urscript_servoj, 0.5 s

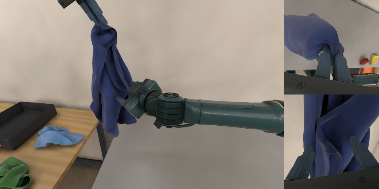R joints 93 19 -92 107 -163 46 49, 527 128 613, 72 67 -21, -66 55 -51, 64. L joints 127 34 -83 59 115 -97 38, 542 197 826, 34 -41 -85, -4 -91 42, 6. Torso joints 501. Base. Head 9 29. Camera 120 14 831, 87 13 -48, 15 -99 0
servoj([1.6186, 0.3266, -1.6050, 1.8719, -2.8426, 0.8080, 0.8574]) # right
rq_move(107) # right
servoj([2.2091, 0.6005, -1.4548, 1.0293, 2.0044, -1.7016, 0.6600]) # left
rq_move(240) # left
set_torso([0.501])
set_base([0.000, 0.000, 0.0000])
set_head([0.1507, 0.4990])

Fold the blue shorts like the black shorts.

servoj([1.6083, 0.2429, -1.6012, 1.7350, -2.8323, 0.7589, 0.8320]) # right
servoj([2.2104, 0.6020, -1.4540, 1.0322, 2.0035, -1.6999, 0.6589]) # left
rq_move(243) # left
